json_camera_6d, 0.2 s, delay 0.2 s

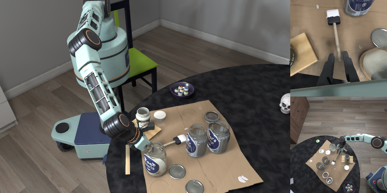R 44 217 1089, 63 48 60, 41 46 -79, 21. Camera 861, -5 -78 -62
{"arm": {"position": [0.044, 0.217, 1.089], "rotation": [0.659, -0.747, -0.092, 0.405, 0.456, -0.793], "gripper": 0.021}}

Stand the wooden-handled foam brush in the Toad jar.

{"arm": {"position": [0.050, 0.222, 1.095], "rotation": [0.659, -0.746, -0.092, 0.404, 0.455, -0.794], "gripper": 0.021}}
